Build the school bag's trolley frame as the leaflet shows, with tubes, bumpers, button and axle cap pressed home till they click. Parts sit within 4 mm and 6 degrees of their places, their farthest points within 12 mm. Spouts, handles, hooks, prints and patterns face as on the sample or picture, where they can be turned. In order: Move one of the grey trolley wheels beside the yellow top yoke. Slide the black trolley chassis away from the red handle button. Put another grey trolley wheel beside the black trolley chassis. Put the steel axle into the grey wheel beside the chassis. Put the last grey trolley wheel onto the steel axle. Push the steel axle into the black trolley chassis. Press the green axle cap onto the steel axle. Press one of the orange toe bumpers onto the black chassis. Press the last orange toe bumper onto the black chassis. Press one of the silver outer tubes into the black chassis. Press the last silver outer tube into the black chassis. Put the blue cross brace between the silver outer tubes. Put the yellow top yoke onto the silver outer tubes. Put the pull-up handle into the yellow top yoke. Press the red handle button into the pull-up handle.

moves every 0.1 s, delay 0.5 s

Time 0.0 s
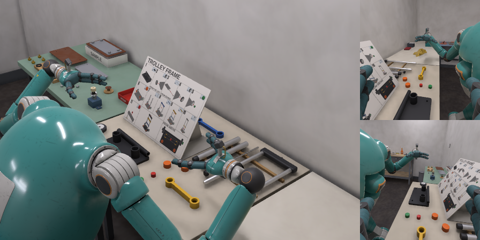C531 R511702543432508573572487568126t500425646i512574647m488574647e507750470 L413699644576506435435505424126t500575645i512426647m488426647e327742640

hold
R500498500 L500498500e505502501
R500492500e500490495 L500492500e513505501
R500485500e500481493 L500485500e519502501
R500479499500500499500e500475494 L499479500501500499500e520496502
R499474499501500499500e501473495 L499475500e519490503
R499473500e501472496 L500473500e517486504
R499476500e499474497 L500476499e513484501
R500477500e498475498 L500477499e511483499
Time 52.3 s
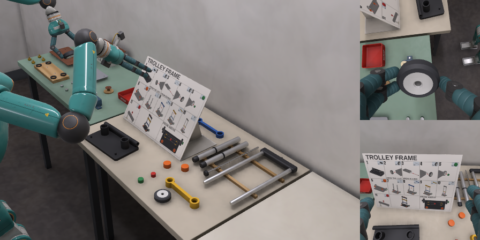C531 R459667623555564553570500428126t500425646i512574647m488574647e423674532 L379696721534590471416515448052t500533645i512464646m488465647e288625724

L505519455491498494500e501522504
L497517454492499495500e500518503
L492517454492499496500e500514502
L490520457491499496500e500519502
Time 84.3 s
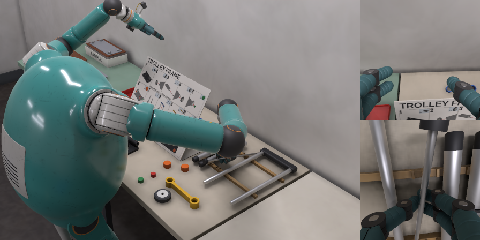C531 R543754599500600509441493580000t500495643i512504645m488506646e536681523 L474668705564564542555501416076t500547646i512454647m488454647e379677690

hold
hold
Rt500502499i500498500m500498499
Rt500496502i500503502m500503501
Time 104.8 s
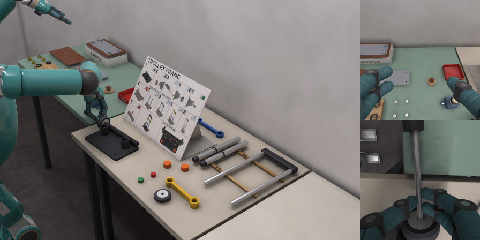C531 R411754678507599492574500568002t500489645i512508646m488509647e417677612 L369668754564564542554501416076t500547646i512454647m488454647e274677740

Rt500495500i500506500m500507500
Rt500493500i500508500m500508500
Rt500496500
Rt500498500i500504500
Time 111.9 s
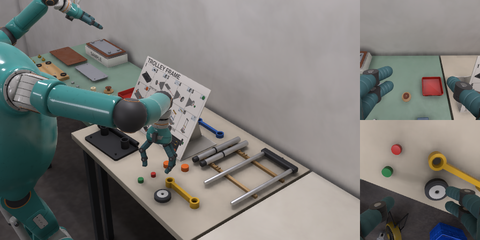C531 R480738567489597478591501458072t500455646i512544647m488544646e467654516 L406668738563564543556501417076t500547646i512454647m488454647e312677721

hold
R500502500
R502512501e504504506
R503523502
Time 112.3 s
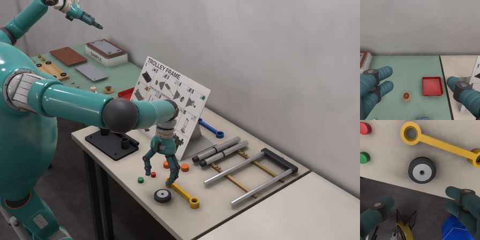C531 R483737555486597479584500446072t500455646i512544647m488544646e462649508 L406668738563564543556501417076t500547646i512454647m488454647e312677721

R504530503
R504532502
R502527501
R501520501
R500516501
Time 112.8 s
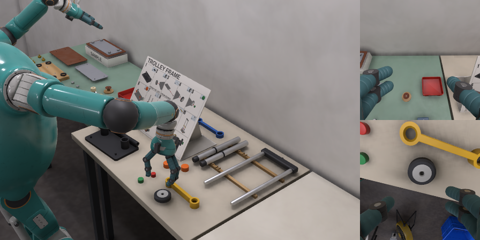C531 R483740555486597478584500446072t500455646i512544647m488544646e463650508 L406667738563564543556501417076t500547646i512454647m488454647e312677721

R500513500
R500507500
hold
R499502500500500500500i500501500
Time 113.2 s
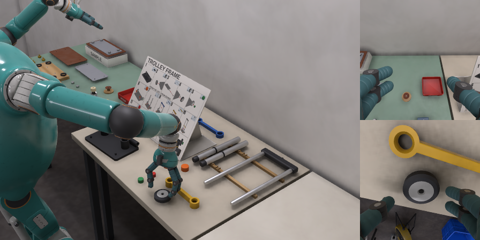C531 R484752556486597478584500446072t500455646i512544647m488544646e465658512 L406668738563564543556501417076t500547646i512454647m488454647e312677721

hold
Ri500501500
Rt500504500i500496501m500496501
R501501500t500505500i500495501m500495501
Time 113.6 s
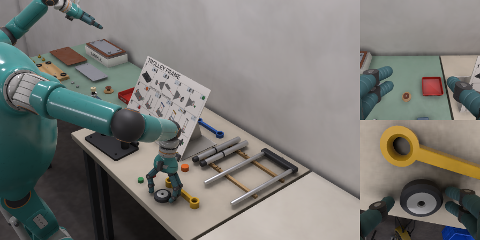C531 R484757556486597478584500446071t500455646i512543646m488544646e466661513 L406667738563564543556501417076t500547646i512454647m488454647e312677721

Rm500495500
R500501500t500505500i500495500m500495500
Rt500505500i500495500m500495500
Rt500505500m500495500
Rt500505500i500495500m500495500
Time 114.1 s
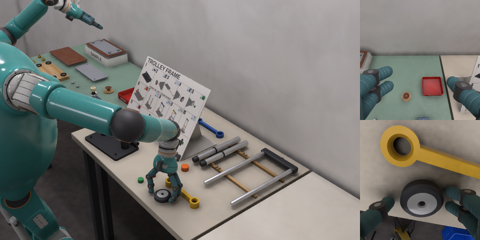C531 R484758556487597478584499446071t500455646i512544646m488543646e466661514 L406668738563564543556501417076t500547646i512454647m488454647e312677721

Rt500501500m500495500
Ri500495500m500499500
Ri500499500
Rt500508499i500495500m500495499
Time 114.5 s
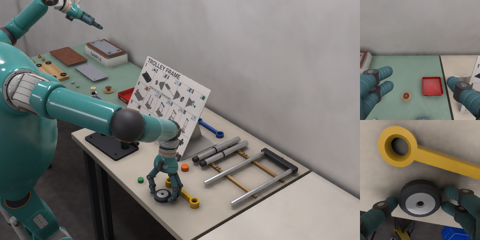C531 R485758556487597478584499446061t500461646i512541646m488537647e466661514 L406668738563564543556501417076t500547646i512454647m488454647e312677721

Rt500514497i500491499m500490498
Rt500519496i500486499m500486497
Rt500516496i500488499m500484497
Rt500517496i500488499m500482496
R499499500
R499492500
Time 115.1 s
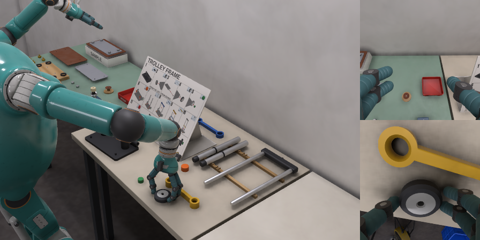C531 R485758556487597478584499446056t500465646i512540646m488535647e466661514 L406668738563564543556501417076t500547646i512454647m488454647e312677721

R499484502
R499479511503498501500
R497479522507495501500
R494481534510493502500
R493484543513491503500
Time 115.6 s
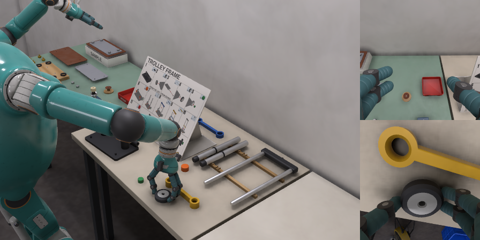C531 R485757556487597478584500446052t500467645i512537646m488535647e466661513 L406668738563564543556501417076t500547646i512454647m488454647e312677721

R492486548515490503500
R492486548515490502500e506501511
R491486547515490502500e506501512
R490486545515490502500
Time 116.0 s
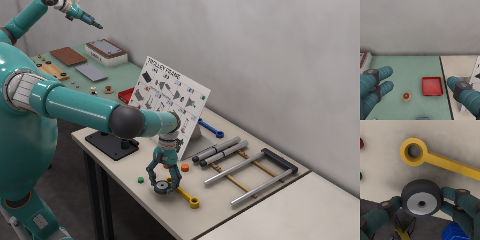C531 R484750561487598483586503450052t500467645i512536646m488535647e465657513 L406667738563564543556501417076t500547646i512454647m488454647e312677721

R489485544515490502500
R486486542515490502500
R484485540516490502500
R483485538516491502500
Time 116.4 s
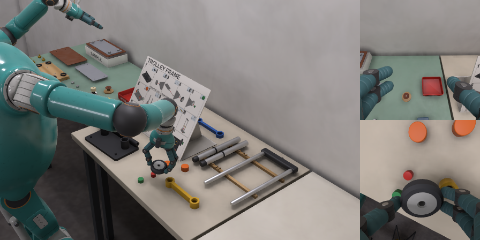C531 R480743582484599501592515465052t500467645i512536646m488535647e467657517 L406668738563564543556501417076t500547646i512454647m488454647e312677721

R482485537516492502500
R481485536516491502500
R482486533516491501500
R484489530516491501500
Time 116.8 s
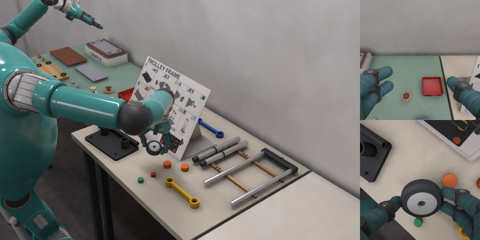C531 R475737602479596521596524484052t500467645i512536646m488535647e469660521 L406668738563564543556501417076t500547646i512454647m488454647e312677721

R488494523515491502500e500511504
R492500516515491502500
R497507507516491502500
R501512499516491502500
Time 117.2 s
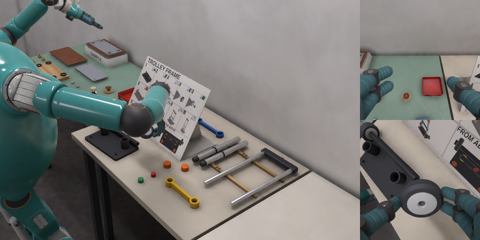C531 R467730619472588540596528504052t500467645i512536646m488535647e470664525 L406668738563564543556501417076t500547646i512454647m488454647e312677721

R505517491516491502500
R508521487516491502500
R509523485516491501500
R509523486516491501500
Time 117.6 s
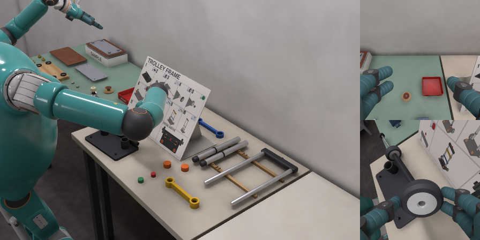C531 R461727630464576555593527523052t500467645i512536646m488535647e470669526 L406668738563564543556501417076t500547646i512454647m488454647e312677721

R509524486516491501500
R509524486515491501500
R508522486515491501500
R508521487515491501500
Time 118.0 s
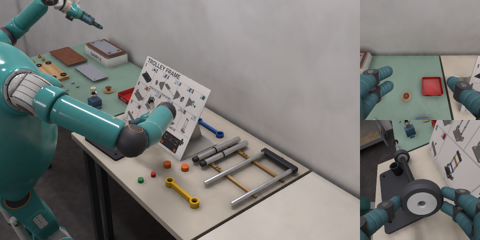C531 R463733627454560566588522542052t500467645i512536646m488535647e465681522 L406668738563564543556501417076t500547646i512454647m488454647e312677721

R506519489513493501500
R505514492509494501500
R503507495505497500500
R501502499
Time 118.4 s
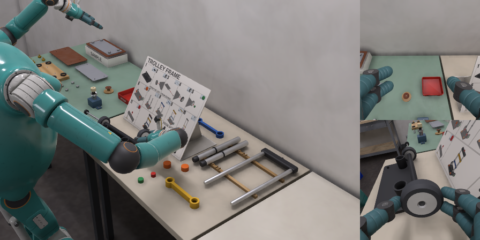C531 R467743621444542571581512557052t500467645i512536646m488535647e459695523 L406668738563564543556501417076t500547646i512454647m488454647e312677721

hold
hold
L497513495500504499500t500496500i500504500m500504500
L493527489500509499500t500495500i500505500m500505500
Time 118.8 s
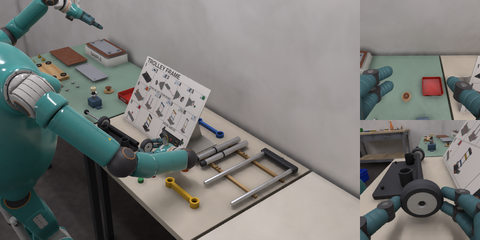C531 R470750616435527571574501567052t500467645i512536646m488535647e457704531 L406668738563564543556501417076t500547646i512454647m488454647e312677721

L489538484500513498500i500505500
L488543481500515498500t500495500i500505500m500505500
L487546480500515498500t500495500i500505500m500505500
L487546481500515497500i500505500m500505500
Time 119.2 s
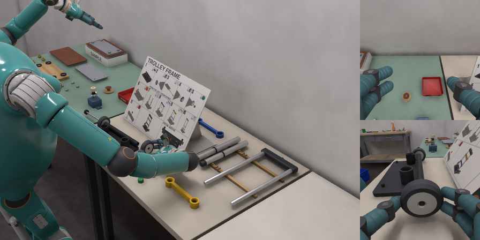C531 R471751616435526572574500567052t500467645i512536646m488535647e456705532 L406668737564564543555501417076t500547646i512454647m488454647e312677721

L487546481500516498500t500495500i500505500m500505500
L486545482500516498500t500495500i500505500m500505500
L486545482500516498500t500495500i500505500m500505500
L487547482500516498500t500495500i500505500m500505500
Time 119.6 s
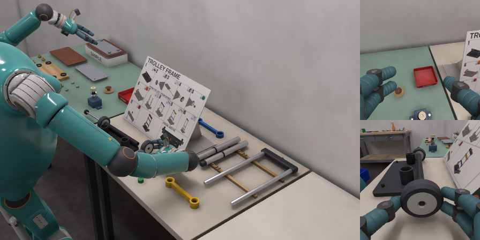C531 R470751616435526571574500567052t500467645i512536646m488535647e456705532 L402685730572563529538499407065t500541646i512459647m488460647e299688715

L488547483501516497500t500495500i500505500m500505500
L489547483501517497500t500495500i500505500m500505500
L491548483500517498500t500495500i500505500m500505500
L494549483500517498500t500495500i500505500m500506500
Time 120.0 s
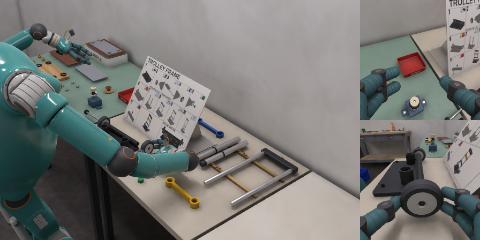C531 R471751616435526572574500567052t500467645i512536646m488535647e456705532 L396706721579560510514498401053t500536646i512465647m488465647e284699704

L495549484501518498500t500495500i500505500m500506500
L496547485501517498500t500495500i500505500m500506500
L497539487501514498500t500495500i500505500m500506500
L498529490501511499500t500495500i500505500m500506500
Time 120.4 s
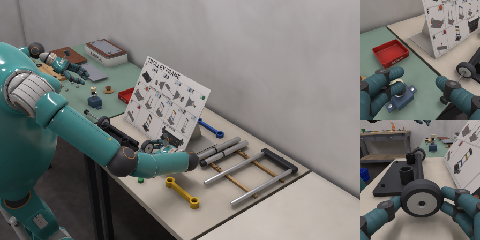C531 R470751616435526572574500567052t500467645i512536646m488535647e456705532 L391726712582556490489498401042t500530646i512470647m488471647e274705693

L499516495501506500500t500495500i500505500m500506500
L500505499500502500500t500495500i500505500m500506500
Lt500495500i500505500m500506500
Lt500495500i500505500m500506500
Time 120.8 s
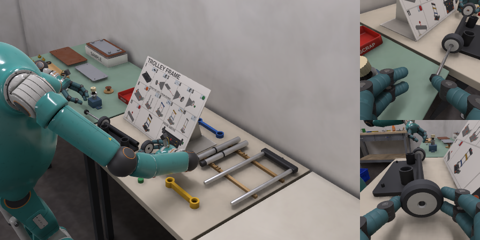C531 R471751616435526571574500567052t500467645i512536646m488535647e456705532 L389747705579553469464499407030t500524646i512476647m488477647e276712688

L500500500t500495500i500505500m500506500
Lt500495500i500505500m500506500
L500501500t500495500i500505500m500506500
L499506497t500495500i500505500m500506500
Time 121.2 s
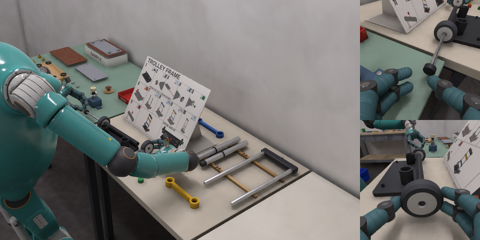C531 R471751616435526571574500567052t500467645i512536646m488535647e456704532 L389753703577552463457500410018t500518646i512482647m488484647e279715687

L498511493t500495500i500506500
L499510491t500495500i500506500
L503506492t500498500i500503500
L505502493t500492496i500506497m500507497
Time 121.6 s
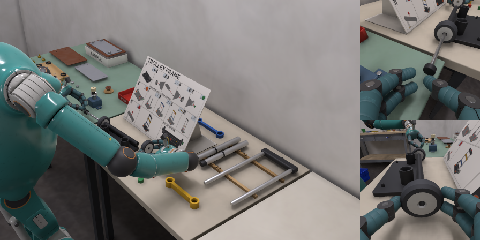C531 R471751616435526571574500567052t500467645i512536646m488535647e456704532 L389753702577553463457500410007t500513646i512487647m488491647e279715687

L506500494t500482490i500514493m500515492
L508500491t500471480i500523486m500524485
L510500488t500475484i500520489m500521488
L512499486t500483490i500514493m500515492
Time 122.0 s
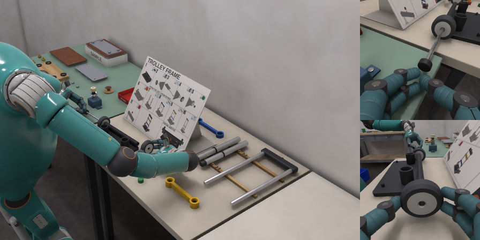C531 R470751616435526571574500567052t500467645i512536646m488535647e456705532 L388757700577553463457500410000t500507646i512493647m488495647e279716685

L513499486t500492495i500507497m500508496
L513500486t500498498i500502499m500503498
L512500486t500504501i500498501m500498501
L512500486t500504501i500497501m500498501
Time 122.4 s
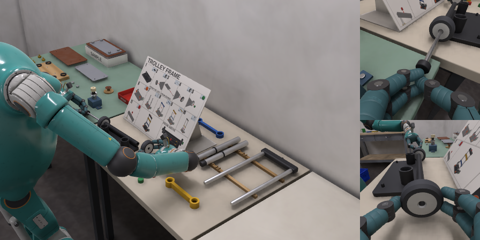C531 R470751616435526571574500567052t500467645i512536646m488535647e456705532 L391757696577553463457500410000t500500642i512498644m488500645e280717684

L512500486m500498501
L513500486
L513499486t500502501
L512499486
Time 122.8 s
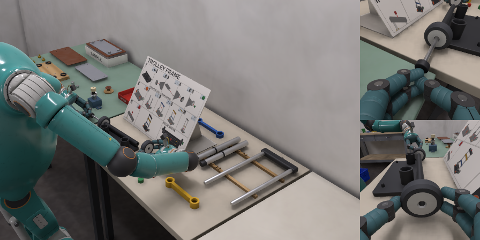C531 R471751616435526571574500567052t500467645i512536646m488535647e456705532 L397757690577553463457500410000t500502643i512497645m488499645e283719684

L512500487t500503501m500498501
L510500489t500503500
L508500491
L506500494
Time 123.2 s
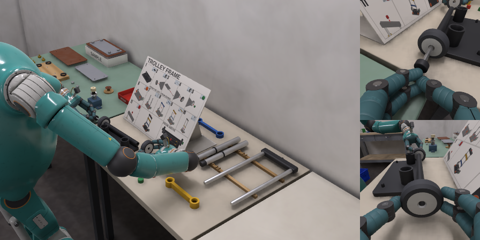C531 R471751616435526571574500567052t500467645i512536646m488535647e456705532 L403757684577553464457500410000t500503643i512496645m488498646e286721683

L505500495m500498500
L503500497
Lt500496498i500503499m500503498
Lt500484491i500513494m500513493
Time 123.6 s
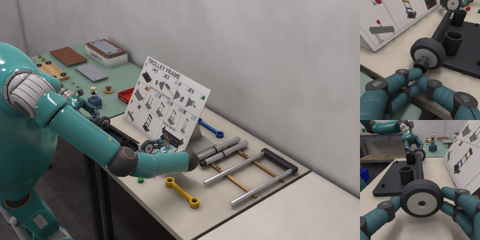C531 R471751616435526571574500567052t500467645i512536646m488535647e456705532 L407757679576553463457500410000t500504643i512495646m488497646e290724682

Lt500473481i500522487m500522486
Lt500477485i500519489m500519489
R497506502502500502500 Lt500486491i500513493m500513493
R495511504503501503500 Lt500494496i500506497m500507497
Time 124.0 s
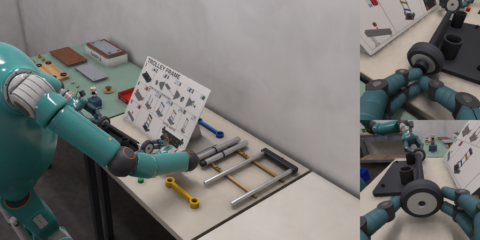C531 R471751616435526571574500567052t500467645i512536646m488535647e456705532 L409757677577553464457500410000t500506643i512495646m488496646e292725681

R493509507502501503500 Lt500500499i500502500m500502500
R492503510501500501500 Lt500505502i500497502m500497502
R491501509 Lt500507503i500495502m500495502
R493500507 Lm500496502
